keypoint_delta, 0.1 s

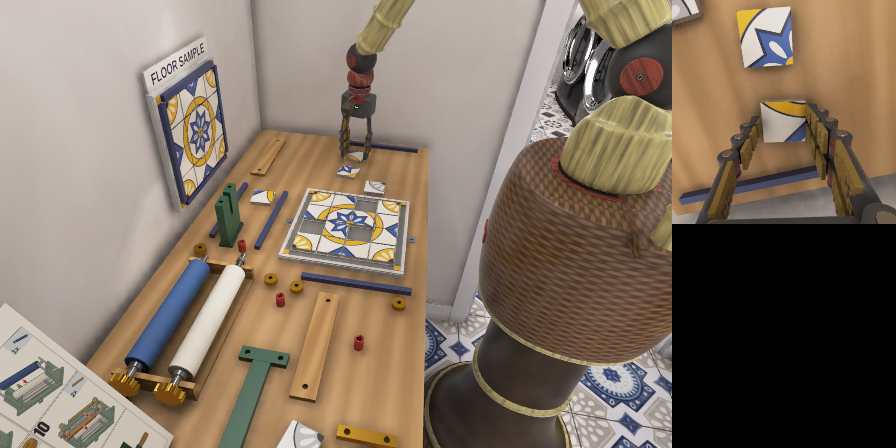R 80 618 1159, 0 100 -1, -92 0 39, 54. Base. Camera 646, 2 62 79, 100 -3 0

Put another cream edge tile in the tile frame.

R500487495492500504508500497 B500500500
